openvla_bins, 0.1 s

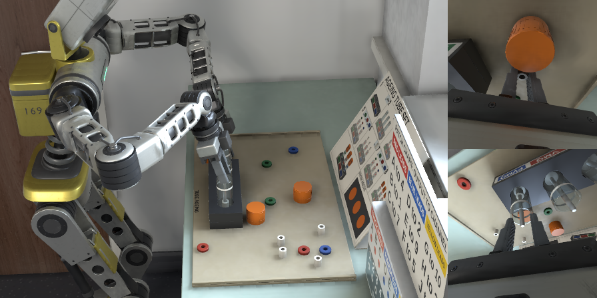R 1 63 1851, 32 81 49, 14 -55 83, 28. L 13 19 2134, 31 84 45, 28 -53 80, 17. Base. Camera 1214, -3 -84 -55

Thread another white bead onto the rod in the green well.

135 125 123 128 128 128 64 128 120 122 128 128 128 0 128 128 128
